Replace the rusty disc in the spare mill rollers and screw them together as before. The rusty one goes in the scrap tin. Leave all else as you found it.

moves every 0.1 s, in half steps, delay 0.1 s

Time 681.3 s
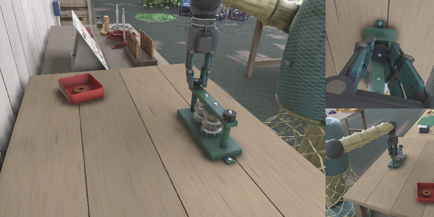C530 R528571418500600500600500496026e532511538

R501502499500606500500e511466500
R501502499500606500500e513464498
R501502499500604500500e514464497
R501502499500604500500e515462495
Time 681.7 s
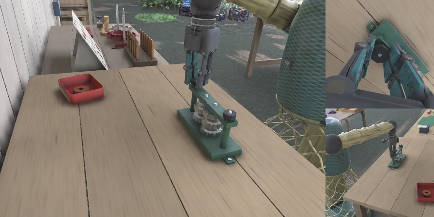C530 R528571418500600500567500426026e535504538

R501502499500604500500e515462495
R503502500500606500500e517460494
R503502500500606500500e518458492
R501502499500596500500e520460491
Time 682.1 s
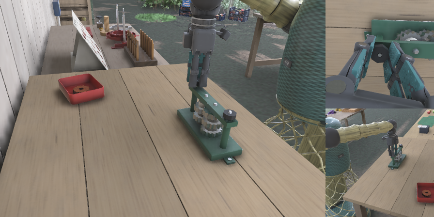C530 R528571418500600500495500400026e538496537

R501502499500560500500
R501502499500522500500
hold
hold
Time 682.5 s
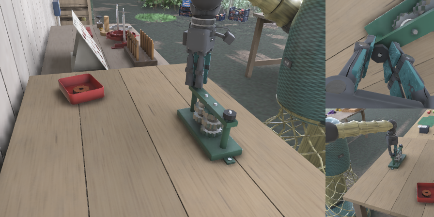C530 R528571418500600500450500413026e541490535

R501502499500500500515
hold
hold
hold
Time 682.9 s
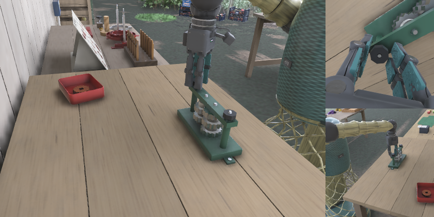C530 R528571418500600500450500413036e541490535

R501498501500492500500
R500500500500456500500e489522506
R500500500500416500500e480540509
R499502501500398500500e479544508
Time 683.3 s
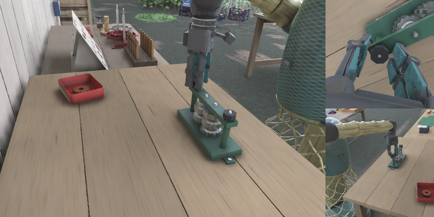C530 R529571417500600500463500407042e540492536

R500500500501396501500e482542508
R501500499501396501500e483540503
R501500499500396500500e485540505
R500500500500396500500e485540505
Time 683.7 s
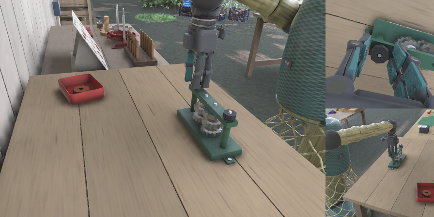C530 R528571418499600501538501407042e536501537

R500502500500396500500
R500500500500394500500e489532500
R500500500500394500500e489536500
R500500500501396501500e490532502
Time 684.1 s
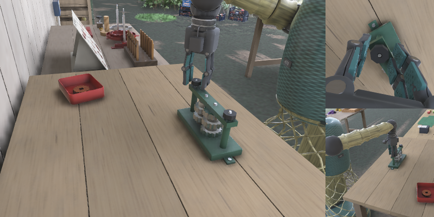C530 R528571418500600500588500452042e533509538

R500500500501396501500e492528500
R501500499500396500500e492530500
R500502500500396500500e492532500
R499500501500396500500e493530499
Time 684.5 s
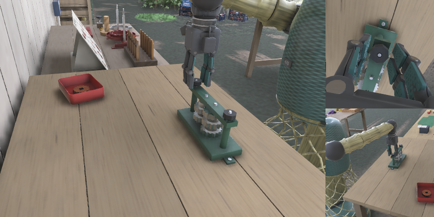C530 R529571417500600500593500538042e531515538

R500500500500396500500e494524497
R500500500501396501500e494524497
R501500499501394501500e494526497
R501500499500394500500e496522496
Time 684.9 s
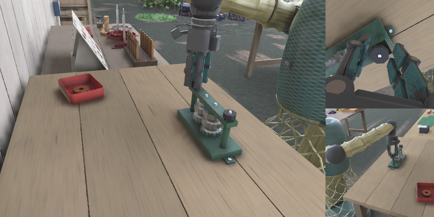C530 R528571418500600500548500588042e530521538

R500500500500396500500e496522499
R501500501500396500500e496522496
R501502501501396501500e496524496
R500500500501396501500e497518494
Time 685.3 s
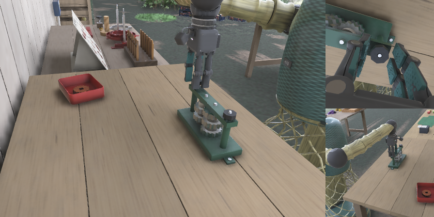C530 R528571418500600500462500593042e529526538

R501500499501402499500e497518497
R500500500501438499500
R500500500500478500500
hold
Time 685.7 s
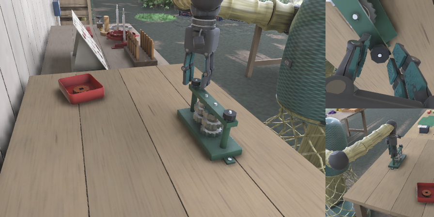C530 R528571418500600501414500550042e528530537

hold
R500500500500500500460
R500500500500500500460
R501500499500500500460
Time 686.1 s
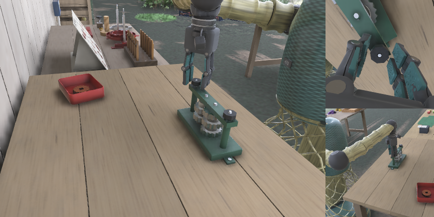C530 R528571418500600500413500549040e528530537

hold
R500498500500508500500
R500498500500544500500e501492501
R500498500500582500500e501490501
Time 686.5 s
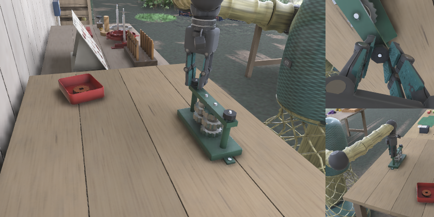C530 R529571418500600500413500550026e528530537

R500498500500602500500e503484503
R500498500500606500500e504476501
R500498500500604500500e504478501
R500498500500604500500e504478501
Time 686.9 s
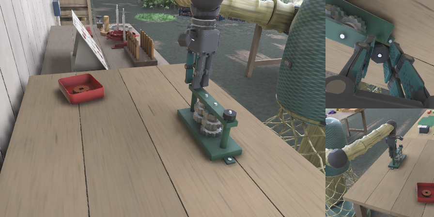C530 R529571418500600500457500590026e529526538

R500498500500606500500e504476501
R500498500499606501500e504478501
R500498500499604501500
R500498500500604500500e507472501
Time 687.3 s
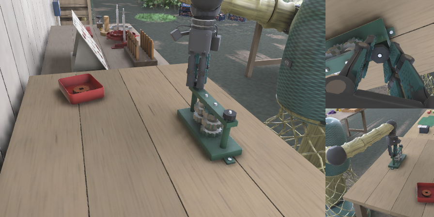C530 R529571418500600500543500590026e530522538

R500498500500604500500e506476503
R500498500499604501500e507472501
R500498500499606501500e508468500
R500498500500606500500e508470500
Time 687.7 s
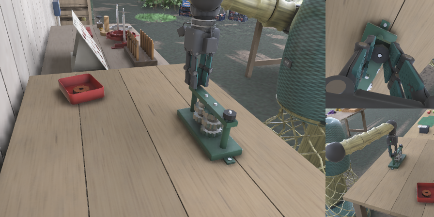C530 R528571417500600500594500534026e531516538

R500498500500604500500e510466501
R501498501499604501500e511464500
R501498501501604501500e511466500
R501498501500604500500e513464495
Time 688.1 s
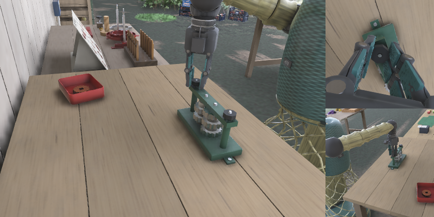C530 R528571418500600500591500458026e533509538

R503498500500606500500e514462497
R503498500500606500500e514462494
R503498500500604500500e517460494
R503498500500604500500e518458492
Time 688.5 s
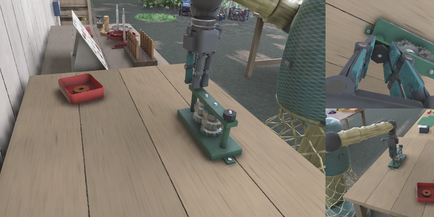C530 R528571418500600500534500406026e536501538

R503498500500604500500e520458491
R503498500500598500500e518460490
R503498500500562500500
R501498499500522500500
